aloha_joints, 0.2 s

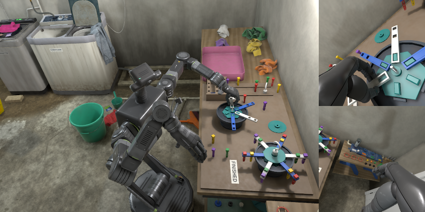R joints 124 47 -63 91 -93 113 -137, 432 -259 501, 0 0 -100, 100 0 0, 96, tips 15 -12 123, 21 106 124, 4 106 125, -13 107 122, -28 104 102. L joints 88 101 -89 123 59 -63 53, 371 486 130, -1 3 -100, -92 -38 0, 16, tips 15 -31 124, 24 -62 125, 7 -61 125, -10 -42 56, -22 -42 51. Torso joints 283. Base. Camera 749 -856 1352, -44 61 -66, 86 50 -12
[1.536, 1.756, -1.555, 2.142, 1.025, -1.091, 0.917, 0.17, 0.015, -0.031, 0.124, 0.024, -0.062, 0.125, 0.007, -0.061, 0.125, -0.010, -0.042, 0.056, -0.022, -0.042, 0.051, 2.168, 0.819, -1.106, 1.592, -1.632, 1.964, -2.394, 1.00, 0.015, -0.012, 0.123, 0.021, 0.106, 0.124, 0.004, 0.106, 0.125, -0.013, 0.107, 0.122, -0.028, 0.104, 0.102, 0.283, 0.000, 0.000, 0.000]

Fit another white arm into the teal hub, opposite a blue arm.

[1.525, 1.754, -1.567, 2.141, 1.007, -1.075, 0.931, 0.02, 0.017, -0.051, 0.117, 0.022, -0.053, 0.122, 0.006, -0.049, 0.119, -0.010, -0.043, 0.056, -0.021, -0.041, 0.052, 2.167, 0.819, -1.106, 1.592, -1.632, 1.964, -2.394, 1.00, 0.015, -0.012, 0.123, 0.021, 0.106, 0.124, 0.004, 0.106, 0.125, -0.013, 0.107, 0.122, -0.028, 0.104, 0.102, 0.283, 0.000, 0.000, 0.000]
